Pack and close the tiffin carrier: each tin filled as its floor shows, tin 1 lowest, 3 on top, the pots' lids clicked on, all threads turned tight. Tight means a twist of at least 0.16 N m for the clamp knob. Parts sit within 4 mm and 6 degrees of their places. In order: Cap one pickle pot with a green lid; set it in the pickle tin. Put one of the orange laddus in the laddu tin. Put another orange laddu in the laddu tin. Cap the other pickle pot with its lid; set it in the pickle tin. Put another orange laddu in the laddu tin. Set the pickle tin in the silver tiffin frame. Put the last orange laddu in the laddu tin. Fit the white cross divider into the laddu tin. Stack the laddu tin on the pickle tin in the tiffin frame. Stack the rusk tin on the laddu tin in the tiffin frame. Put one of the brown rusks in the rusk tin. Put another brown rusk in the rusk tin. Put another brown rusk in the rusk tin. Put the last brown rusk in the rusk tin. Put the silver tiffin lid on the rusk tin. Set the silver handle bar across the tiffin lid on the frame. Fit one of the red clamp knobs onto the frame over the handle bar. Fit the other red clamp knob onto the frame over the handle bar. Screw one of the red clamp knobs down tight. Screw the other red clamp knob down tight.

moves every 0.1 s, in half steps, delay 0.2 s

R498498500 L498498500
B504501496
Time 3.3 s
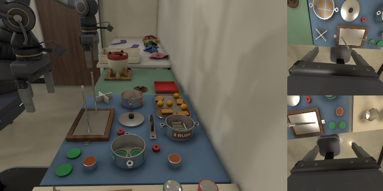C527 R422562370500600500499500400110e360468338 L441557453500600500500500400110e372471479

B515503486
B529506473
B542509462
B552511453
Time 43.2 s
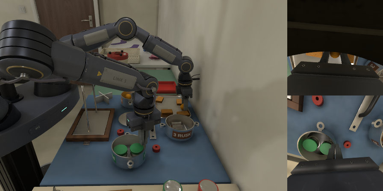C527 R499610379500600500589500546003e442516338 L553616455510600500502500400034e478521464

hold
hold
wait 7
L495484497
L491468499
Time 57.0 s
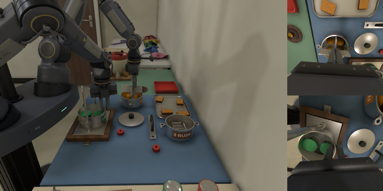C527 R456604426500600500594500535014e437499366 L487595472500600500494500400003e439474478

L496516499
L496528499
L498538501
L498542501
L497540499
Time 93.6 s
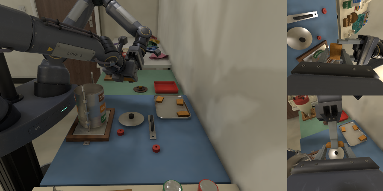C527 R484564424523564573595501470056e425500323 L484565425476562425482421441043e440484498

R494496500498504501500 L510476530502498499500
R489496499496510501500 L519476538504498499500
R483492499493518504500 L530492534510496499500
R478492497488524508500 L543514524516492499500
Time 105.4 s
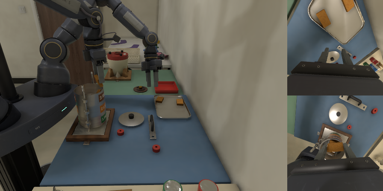C527 R450565421498600502538502407056e404470370 L513594467508595471572475435043e452487487

R448508496495534518500 L530544547527460512500
R459506496496526514500 L522534535521470508500
R470504497497518509500 L513522521514480506500
R479502499498512507500 L506512513509486503500
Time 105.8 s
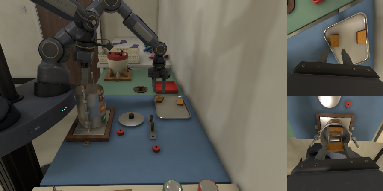C527 R437567420483598499508501400056e402469371 L522607479502600496593497463043e463495477

L502504506
hold
hold
R497506499 L497498499500500500497
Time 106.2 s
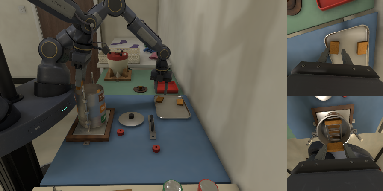C527 R434568420479598499503500400056e402469371 L523609481501600500595500468043e465497475

R496514499 L497498499500500500497
R496528499501498497500 L497506499
R498538501 L497516499500500500497
R497540499 L496528501
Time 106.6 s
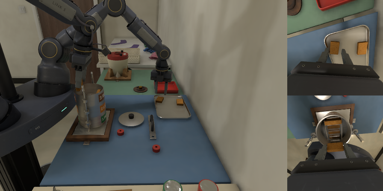C527 R434571420480598499503500400056e403470372 L523609481501600500595500468040e465497475

R497538499 L496534501
R497530499 L497532499
R497522499 L497526497
R497514499 L497516499500500500500
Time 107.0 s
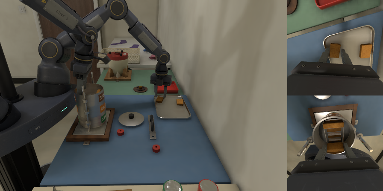C527 R434579420480598499504500400056e407472374 L523616481500600500595500468040e468501475

R497508499 L497510499
hold
hold
R498500501
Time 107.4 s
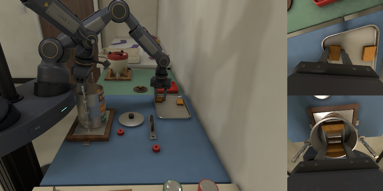C527 R434582420480598499504500400056e408472375 L523619481500600500595500468040e469503475

hold
R497498499500500500505 L498498501500500500497
R497498499
hold
L497498499500500500496
hold
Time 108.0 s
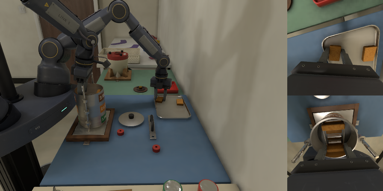C527 R434582421480598499504500400061e408473375 L523619481500600500595500468040e469503475

L497498499500500500497
hold
hold
L499498498500500500496
L499498498500500500508
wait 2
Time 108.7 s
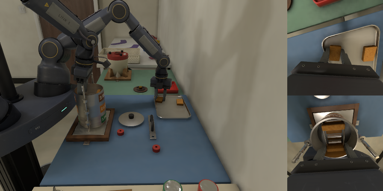C527 R434582421480598499504500400061e408473375 L523619481500600500595500468035e469504475

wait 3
R499488498 L497486499
R504476499 L497472499
R508460498 L494452494497504499500
R512450498503496497500 L489438485492512496500
R524446496508486491500 L479432467485526492500
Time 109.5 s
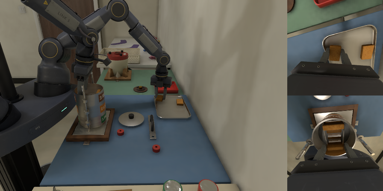C527 R435577420480598499504500400061e406471374 L523614481500600499595500467036e467500476

R538450494512476484500 L466434448475540487500
R554458491516464478500 L454432431467554483500e434454563
R566464489522454470500 L446424419460564481500
R576466488526446464500 L440416410455570479500
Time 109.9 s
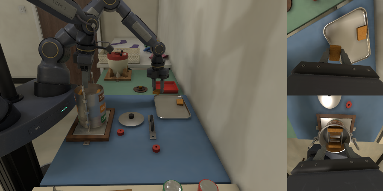C527 R443567420490599505521507402061e403469367 L516600471506598482582484444036e455489484

R580466487529440461500 L436414407455572477500
R580464489529438461500 L434414408455572477500
R576464488528440462500 L436418411456570481500
R575464491528442462500 L434418414456570481500
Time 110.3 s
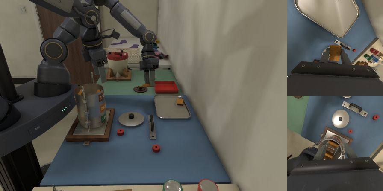C527 R460560417510596526561515422061e403469354 L504583452504586450541453422036e441483495

R566468491526446464500 L439422421458564482500
R557476494524454469500 L447434433463554484500
R548482499519462475500 L452448444470546486500
R535494505515472481500 L461472450478534490500
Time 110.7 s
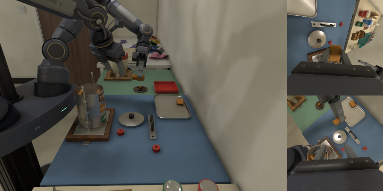C527 R477553416519584551590506458061e408475340 L491566434485568428494427432036e438483499

R526506510510480486500 L470490453486522494500
R514512512506490492500 L481504466493510498500
R506512511501496497500 L489508480
R498508507 L494504489
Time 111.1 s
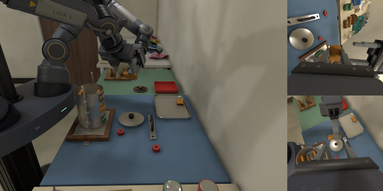C527 R482554418519579559595500469061e414481336 L486564426477562425482421441036e440485499

L496500495
hold
hold
R499504504500500500503
R500512513
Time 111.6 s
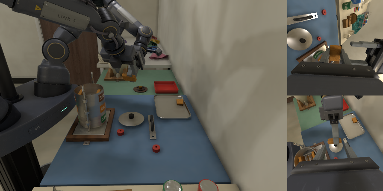C527 R482555419518579559595500470061e415482336 L485565425477562425482421441036e441485499

R502522520502500499500
R504526524
R503526522
R501522516
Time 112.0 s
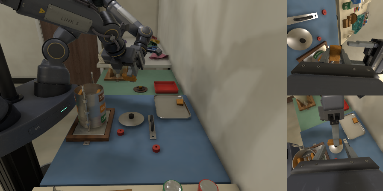C527 R483559422518578559595501470064e419484339 L485565425477562425482421441036e441485499

R501514510
R500508506
hold
hold
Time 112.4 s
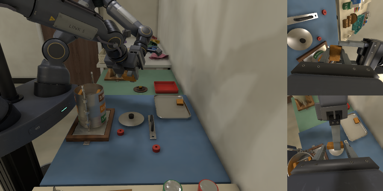C527 R484563425518578559595501470064e422485341 L485565425477562425482421441036e441485499

hold
R497498499499500498497
R497498499499500498496
R497498499500500500500
hold
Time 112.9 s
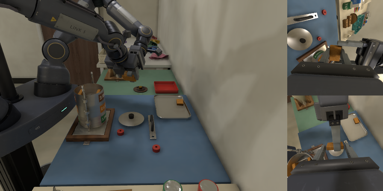C527 R484563426519578559595500470064e421485341 L485565425477562425482421441036e441485499

R497498499500500500497
hold
R497498499500500500497
hold
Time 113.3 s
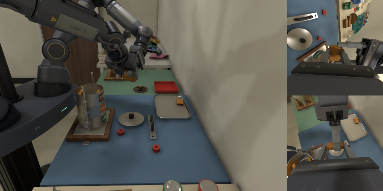C527 R484563426518579559595500470056e422485341 L485565425477562425482421441036e441485499

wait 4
L497498499499502498510
L497498499499502498507
hold
L497498499500500500500
hold
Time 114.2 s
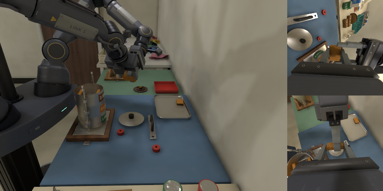C527 R484563426519579559595500470056e421485341 L485565425476562425481421441037e441485499

hold
hold
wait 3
L501492508
L504484520
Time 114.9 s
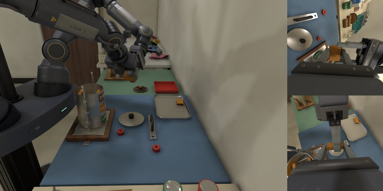C527 R484563426518579559595500470056e422485341 L485565425476561425481421441043e441485499

R493500498498504501500 L511476534501502497500
R489500497496510501500 L519476544504506494500
R482500497491518505500 L529496545509516489500
R475500495488526508500 L543520543513526483500
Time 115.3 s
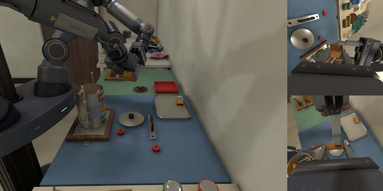C527 R483563425520579557594500467056e420483342 L488561432476563426479422441043e439484500

R467500494484534509500 L561548545521540474500
R455502491481542512500 L574564552527550466500
R444502489478550518500 L584574557530556463500
R436502489478556522500 L593580560533560460500
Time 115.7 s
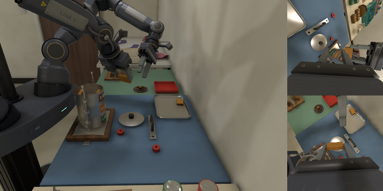C527 R476564424526587542583502445056e411474353 L501569442471577444450437441043e450492498

R431504489478560524500 L599584560535562457500
R431504489481560525500 L600582562535562457500
R430506491484558528500 L600580562532562456500
R435508494486554528500 L597574559531560459500
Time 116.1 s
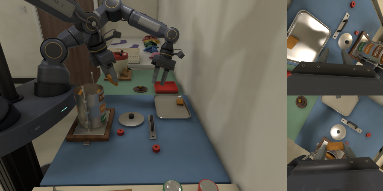C527 R463565422523596518553503415056e399467368 L521587456478594476413469461043e464504490

R441510494489548525500 L591566553529554461500
R448508496492542521500 L580556546527548466500
R456506495493534519500 L562544535521538472500
R463504497494528514500 L550534526516530478500e514530498
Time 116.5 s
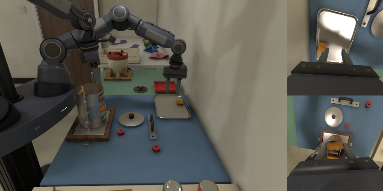C527 R451567421509600504519502402056e395467375 L540601467499600501400499495043e470513485

R475504500497518509500 L533520517510520486500
R483502499498512507500 L518512511507512489500
L508504504
L500500500501502497500
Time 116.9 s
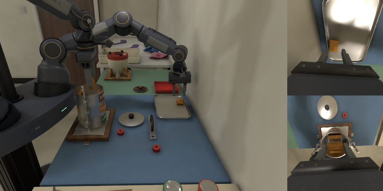C527 R445568421501600500504500400056e395467377 L548607472511599509401510512043e472517485

hold
hold
R497506497501500502500 L500502500
R497514497 L500510500
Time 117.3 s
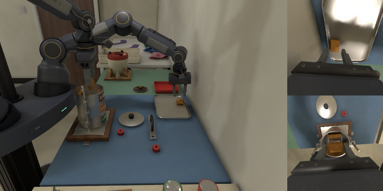C527 R445568421500600500503500400056e395467377 L548607472512599510401510513043e472517485

R499528498 L502518499
R499538498 L502524499
R497542499 L500526500
R497536499 L501522502
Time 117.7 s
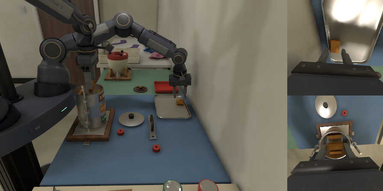C527 R445573421499600500503500400056e398468379 L549611472512599509401510513043e473520484

R497530499 L501518502
R497524499 L500516500
R497516499 L500510500
R497508499 L500506500
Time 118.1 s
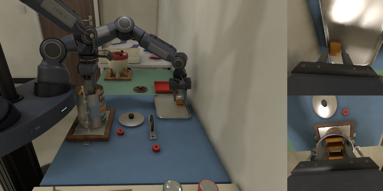C527 R445580421499600500503500400056e401470381 L550616473512599509401510513043e474523484

hold
R497500499
hold
hold
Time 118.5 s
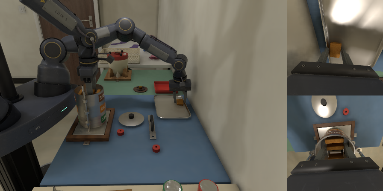C527 R445582421499600500503500400056e402471382 L550617473512599509401510513043e475524484

R497500499500500500505 L497498499500498500497
L497498499500498500496
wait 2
L497496499500500500497
hold
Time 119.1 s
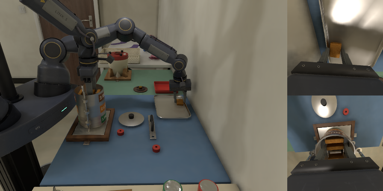C527 R445582421499600500503500400061e402471382 L550617473511599510401510512039e475524484

L497498499500500500497
L497498499
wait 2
R497488499 L498484501
R497476499 L496470499
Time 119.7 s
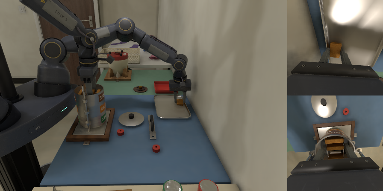C527 R445582421499600500503500400061e402471382 L550617473511599509401510512036e475524484

R498460501502500499500 L489448493499496503500
R502450499501496497500 L477436486496490506500
R511446496504488494500 L453432473488476514500
R523450495509478489500 L430436459485462524500
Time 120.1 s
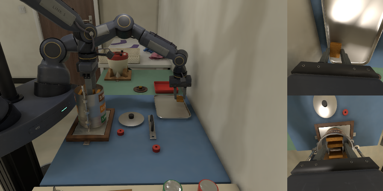C527 R446574421500600500504500400061e398468379 L548608472509599508401508508036e473517484

R539456492513464483500 L409432445479452534500
R549462488516454478500 L396428437476446537500
R558464490521444472500 L390424433475440540500
R561464489524440469500 L390422433475440540500
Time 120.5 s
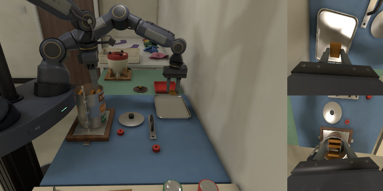C527 R454565419510599511529507405061e397466369 L530594461488599493404486476036e467507486

R565464487523438467500 L392420432473440540500
R566462489523436467500 L391418430474438542500e448454536
R560466491522438470500 L396420431476440542500
R554470491521442472500 L403424435474444538500
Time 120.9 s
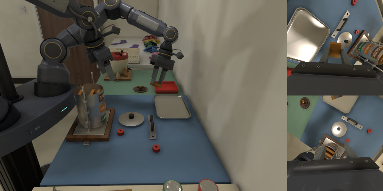C527 R468557417521591535570511429061e400468354 L508577447470589466431455444036e457496492

R546476493517452476500 L416434443477452533500
R539482498516458478500 L427444450482458529500
R529494505512468484500 L444468455486468521500
R520506510507480489500 L457490459490480514500
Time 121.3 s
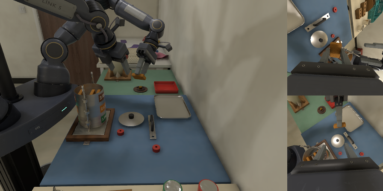C527 R478552416520581554592503461061e408475341 L490563434467574441467433434036e444486496

R513514513504490494500 L473504469494490508500
R505512509501496497500 L485510480
R499506504
hold
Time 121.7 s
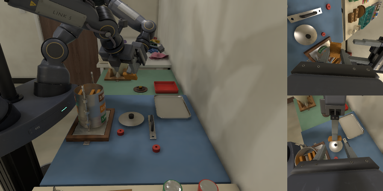C527 R482554419519578559595500470061e413479339 L484564428468569435478428434036e442484496

R496500499 L497500499
R497500499
hold
hold
